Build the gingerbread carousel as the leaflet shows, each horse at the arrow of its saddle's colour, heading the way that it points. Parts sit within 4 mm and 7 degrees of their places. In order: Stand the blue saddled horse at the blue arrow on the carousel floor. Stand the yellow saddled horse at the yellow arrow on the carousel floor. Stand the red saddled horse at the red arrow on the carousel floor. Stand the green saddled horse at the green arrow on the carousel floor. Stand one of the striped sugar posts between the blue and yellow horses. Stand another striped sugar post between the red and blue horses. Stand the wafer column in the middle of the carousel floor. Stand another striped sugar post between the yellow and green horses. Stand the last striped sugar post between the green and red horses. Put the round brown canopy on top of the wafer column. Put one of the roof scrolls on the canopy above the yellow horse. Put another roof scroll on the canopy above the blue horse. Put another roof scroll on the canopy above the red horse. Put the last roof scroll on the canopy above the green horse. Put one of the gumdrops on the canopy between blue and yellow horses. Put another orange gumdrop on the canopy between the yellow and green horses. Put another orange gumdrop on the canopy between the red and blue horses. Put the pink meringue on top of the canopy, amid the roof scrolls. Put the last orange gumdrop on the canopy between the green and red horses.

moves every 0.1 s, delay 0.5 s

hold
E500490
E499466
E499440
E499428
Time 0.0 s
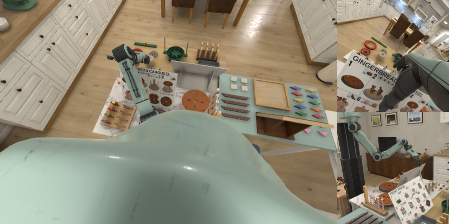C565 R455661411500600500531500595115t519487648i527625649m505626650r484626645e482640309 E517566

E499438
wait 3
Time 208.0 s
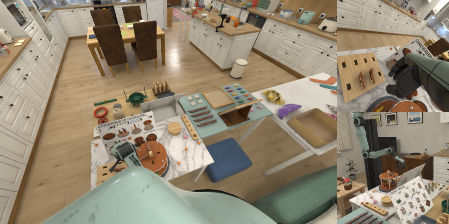C549 R427704336508600494423510563025t519534649i531578650m508578650r487549579e501659257 E554550

hold
hold
hold
hold
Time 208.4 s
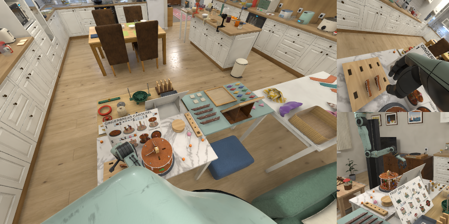C549 R428704336508600494423510563025t519534649i531578650m508578650r487549579e503659258 E554550

hold
hold
hold
R496500500500504500500
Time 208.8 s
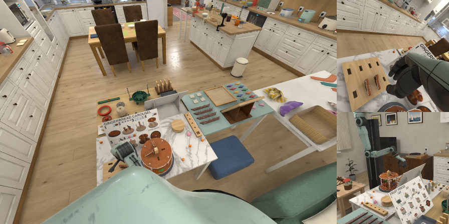C549 R427704335507600494423510563025t519534649i531578650m508578650r487549579e503659258 E554550

R493503500500508500500
R490512500499513499500
R489522501499518499500
R488529501499522499500
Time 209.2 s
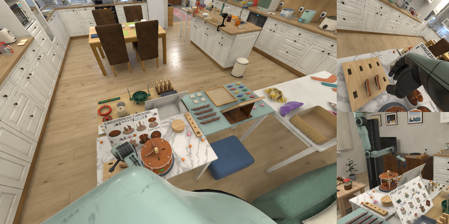C549 R427704335507600494423509563025t519534649i531578650m508578650r487549579e502659257 E554550

R488531501499524499500
R489529501499522499500
R492527500499519500500
R496521500500512500500
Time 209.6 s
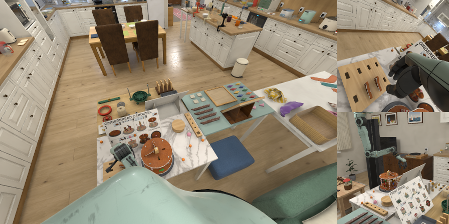C549 R424708336507599492434511575025t519534649i531578650m508578650r487549579e500659258 E554550

R499515500500506500500
R500508500
hold
hold
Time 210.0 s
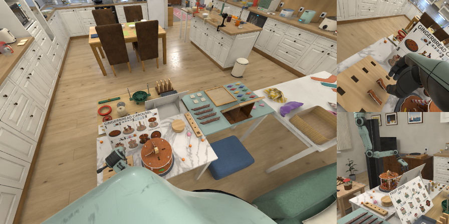C549 R419722336505599487464514592025t519534649i531578650m508578650r487549579e495658261 E554550

hold
hold
hold
hold
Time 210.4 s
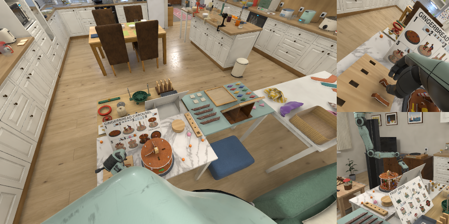C549 R418727336504599486472514595025t519534649i531578650m508578650r487549579e494658261 E554550

R500508500
R500516500
R501523500501501500500
R501526500
R500523499
R500516500
R501508500
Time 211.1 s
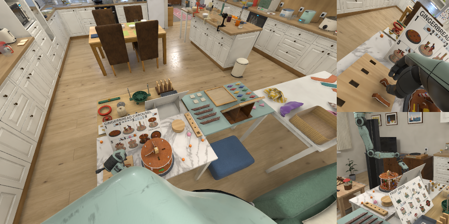C549 R418731336504599486472515595025t519534649i531578650m508578650r487549579e493658261 E554550

hold
hold
Rt500502500i500499500m500498500
Rt500505500i500495500m500494500
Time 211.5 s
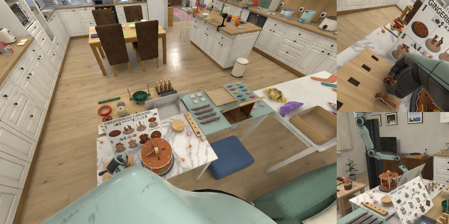C549 R418741336504599487473514595025t519534649i531578650m508578650r487549579e492657262 E554550

hold
Rt500504500i500495500m500494500
Rt500504500i500495500m500494500
Rt500504500i500495500m500494500
Rt500504500i500495500m500494499
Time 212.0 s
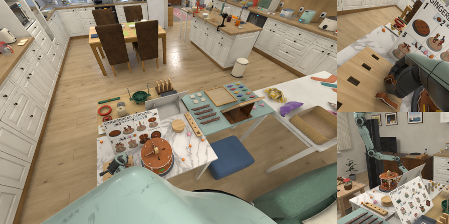C549 R418741336504599487473514595021t519536649i531576650m508575650r487549579e492657262 E554550

Rt500499500i500495500m500499499
R500499499t500502500i500499500m500498499
R500491499t501513496i499496498m500493497r500500499
R500482500t503524492i498491496m499489495r500500496
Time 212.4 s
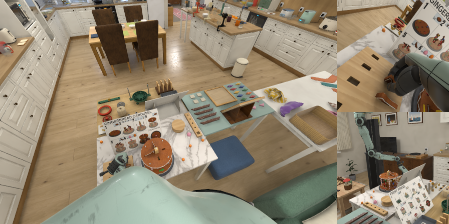C549 R418741336504599487473513595009t519541649i531570650m508568651r487549579e492657262 E554550

R500471500t504530488i497487494m499485492
R500461500499500501500t503528489r500500496
R500452500499499501500i497486494m498485492r500500497
R501445500499499501500r500500497
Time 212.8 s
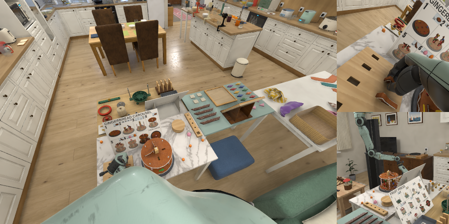C549 R418739336504599487473513595007t519541649i531567650m508567650r487549579e492657262 E554550

R504443501498499502500r500501497
R509444503497498502500
R518446505r500501497
R526450508497499501500
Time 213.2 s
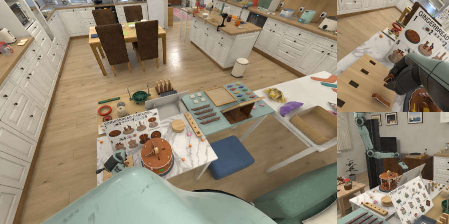C549 R418723336503599487472513595004t520544648i531567650m509567650r487549574e495658260 E554550

R536459511497499501500r500501497
R545468513497498501500
R551478514497498501500
R554487516498499501500
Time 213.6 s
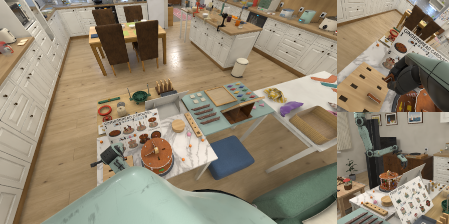C549 R423698337500599485470514594004t519544648i531567650m507566650r487550571e496658261 E554550

R556494516498499501500
R557499516497499501500
R556502516498499501500
R556506516498499500500
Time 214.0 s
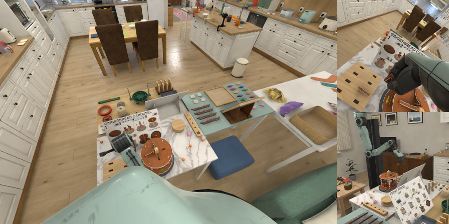C549 R441683342497598481467517593004t519544648i531567650m507566650r487551568e501659262 E554550

R554512515498499500500
R550519514498499500500
R540528512499499500500
R529533508499499500500
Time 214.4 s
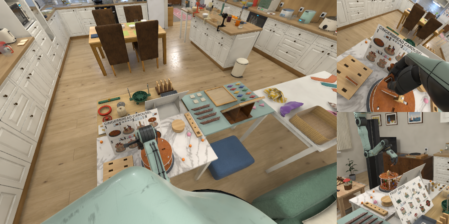C549 R466682349495597478465519592004t519544648i531567650m507566650r487551568e507659261 E554550

R515529504
R504521501
R500511500
hold
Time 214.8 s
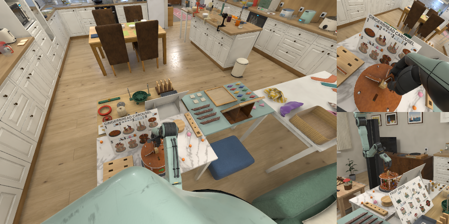C549 R488691355494597475463521590004t519544648i531567650m507566650r487551568e511659263 E554550

R500500500
hold
hold
hold
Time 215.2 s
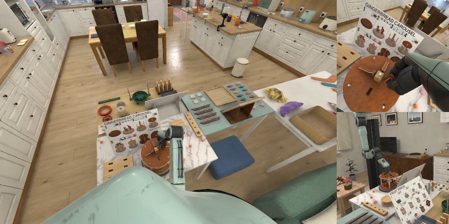C549 R492700356494596474463522590004t519544648i531567650m507566650r487551568e511659261 E554550

hold
R496504500497497499500
R493507501494495499500
R495506501495497499500
R498505501
R499504500
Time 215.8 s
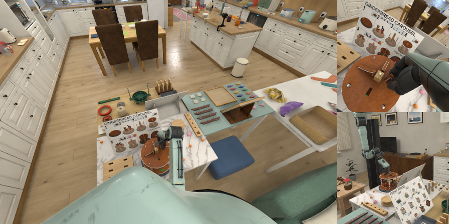C549 R492700356494597475463522590004t519544648i531567650m507566650r487551568e511659261 E554550

R500503499
R501503499
R501503501
R501502503
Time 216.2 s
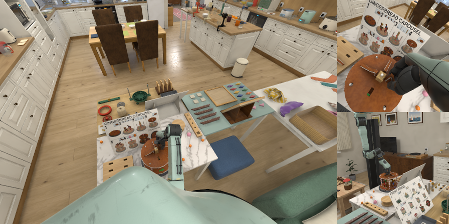C549 R490703355497595468459528587004t519544648i531567650m507566650r487551568e511658265 E554550

R502501504501500501500t502527489m500485493r500501500
R503500502504500501500
R503500500508500501500
R502501496511501501500
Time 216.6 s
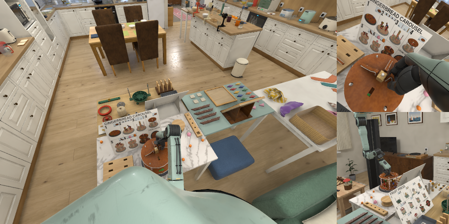C549 R490704356497595468459528587004t519544648i531567650m507566650r487551568e511658265 E554550

R500502494514502500500
R499503493514502498500
R498504494512501496500
R497505495508501496500
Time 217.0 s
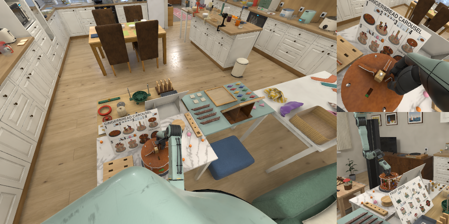C549 R491705357496596472459524588004t519544648i531567649m509566650r487552568e511659262 E554550

R497504496504501498500
R499502498502500499500
hold
hold
